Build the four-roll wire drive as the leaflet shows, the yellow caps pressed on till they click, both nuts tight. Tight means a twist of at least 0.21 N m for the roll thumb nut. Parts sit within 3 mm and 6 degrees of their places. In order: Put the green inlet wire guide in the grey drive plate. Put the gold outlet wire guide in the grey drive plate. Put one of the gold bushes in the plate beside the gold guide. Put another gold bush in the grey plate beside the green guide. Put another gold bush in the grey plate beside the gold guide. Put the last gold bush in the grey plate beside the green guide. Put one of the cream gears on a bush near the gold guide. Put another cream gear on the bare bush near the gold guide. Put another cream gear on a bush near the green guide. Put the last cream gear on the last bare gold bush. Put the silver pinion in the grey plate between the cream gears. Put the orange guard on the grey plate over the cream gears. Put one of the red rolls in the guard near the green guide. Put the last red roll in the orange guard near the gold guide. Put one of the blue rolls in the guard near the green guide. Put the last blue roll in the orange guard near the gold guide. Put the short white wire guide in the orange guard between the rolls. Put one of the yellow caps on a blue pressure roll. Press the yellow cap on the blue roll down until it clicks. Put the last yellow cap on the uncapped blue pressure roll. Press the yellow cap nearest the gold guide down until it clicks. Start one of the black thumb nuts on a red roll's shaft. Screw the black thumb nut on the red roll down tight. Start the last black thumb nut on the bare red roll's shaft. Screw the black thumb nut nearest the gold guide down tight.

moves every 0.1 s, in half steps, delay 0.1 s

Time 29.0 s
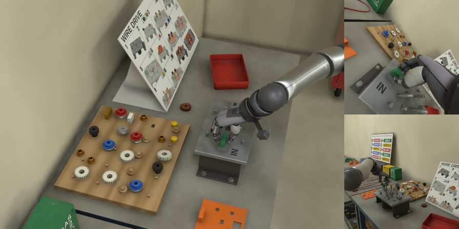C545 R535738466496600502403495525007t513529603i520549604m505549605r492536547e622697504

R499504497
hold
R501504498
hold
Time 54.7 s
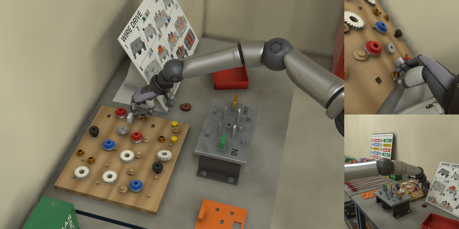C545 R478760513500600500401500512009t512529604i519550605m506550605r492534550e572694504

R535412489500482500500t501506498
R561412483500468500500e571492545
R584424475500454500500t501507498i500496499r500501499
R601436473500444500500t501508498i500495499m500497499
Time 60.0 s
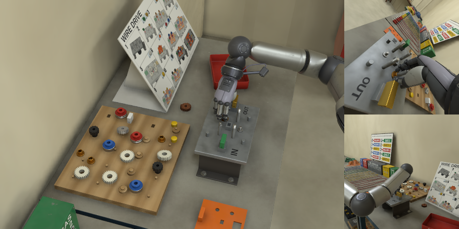C545 R539744496497600496454496411010t512528605i520551606m505550605r492536547e620720518

Rt500496500i500504500m500504500
Ri500503500m500504500
Rm500503500
Rm500501500r500499503
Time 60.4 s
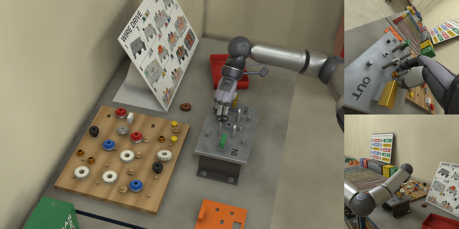C545 R539744496498600496454496411018t512524605i520555605m505555605r492536547e620720518

Rr500499504
Rr500499504
Rr500499505
Rr500499504
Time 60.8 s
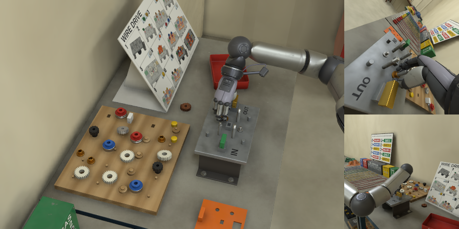C545 R539744496498600496454496411019t512524605i519555605m505555605r492535551e620720518

hold
R501496498r500500502
R501478498r500500501
R499456497
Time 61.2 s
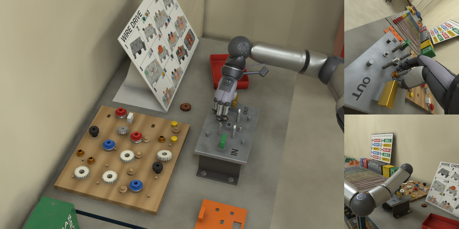C545 R540744496498600496454496411019t512524605i519555605m505555605r492534555e620720518

R499430497
R496416498t500496500i500504500m500504500
R484422496
R468442492
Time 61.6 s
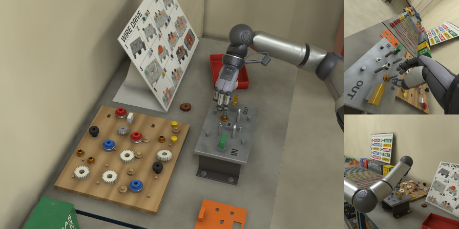C545 R539734496497600496454496411020t512523605i519556605m505556605r492534555e617717518

R442474489503500499500
R417498485
R398518483503500499500
R388530480503500499500
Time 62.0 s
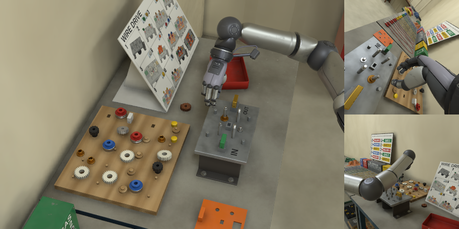C545 R528728495498600497454497411027t512520605i519559605m505559605r492534555e609708519

R385542481503500499500
R388552480503500499500
R391562482
R398570483504502500500
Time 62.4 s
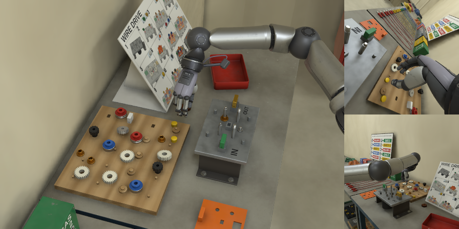C545 R508735492500600498455499411027t512520605i519559605m505559605r492534555e592693515

R415576486
R434578487
R461570493
R481558497
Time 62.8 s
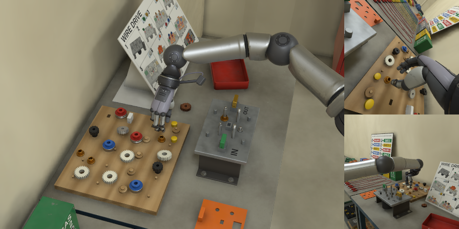C545 R494749489501600500454500411027t512520605i519559605m505559605r492534555e575691506

R496534500
R501514498
hold
hold
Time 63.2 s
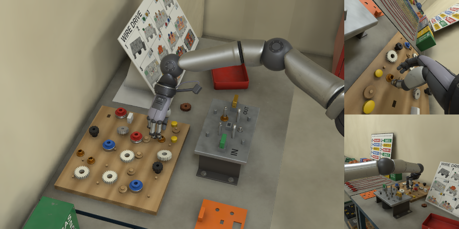C545 R492755489500600500454500411027t512520605i519559605m505559605r492534555e572694503

hold
hold
hold
hold
R503496499
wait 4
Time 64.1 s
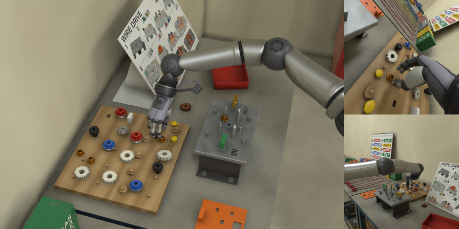C545 R492754489500600500454500411027t512520605i519559605m505559605r492534555e572694504

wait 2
R503514499t501504500i500499500m500499500
R502528501t501509498i500497499m500497499r500500499
R500534500t501503500i500499500m500499500r500499500
R500530500t500506499i500497500m500498500r500500499
R501518498t500507498i500496499m500497499r500500498
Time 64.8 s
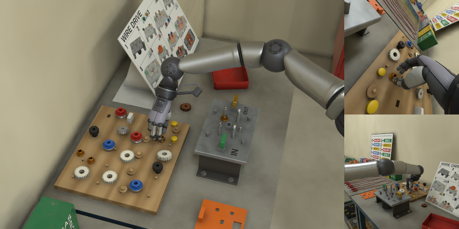C545 R492758490500600500454500411019t513525604i519557605m505557605r492534555e571696503

Rt500497500i500499500m500499500r500500501
Rr500500501
Rt500499502i500498501m500498501
Rt500502501m500496501
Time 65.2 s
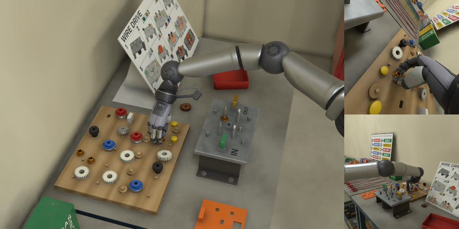C545 R492761490500600500454500411018t513525604i519555605m505556605r492534555e571697503

Rt500504500i500495500
Rt500504500i500495500m500495500
Rt500504499i500498499m500498499
Rt500508498i500497499m500497498r500500498
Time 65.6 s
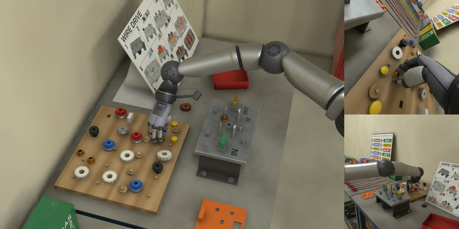C545 R492761490500600500454500411012t513527605i520551606m505552606r492534555e571697503

Rt501512496i499496498m500495497
Rr500500497
Ri499495498m499493497
Rr500500498
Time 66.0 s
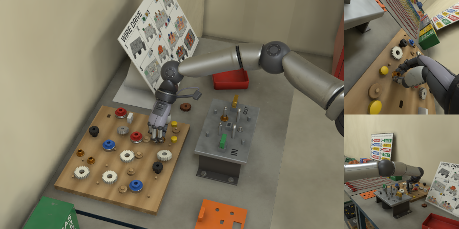C545 R492761490500600500454500411010t513529604i520551605m506553606r492534553e571697503

Rr500500498
Rm500493497r500500498
hold
Rr500500498
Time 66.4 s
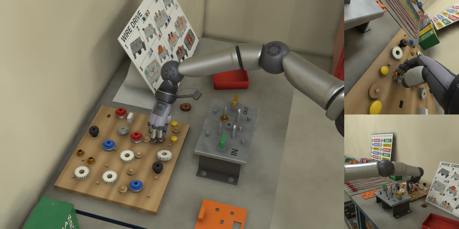C545 R492761490500600500454500411010t513530604i519551605m505553605r492534551e571697503

R501494498
R501474498
R504450497r500501498
R514418494
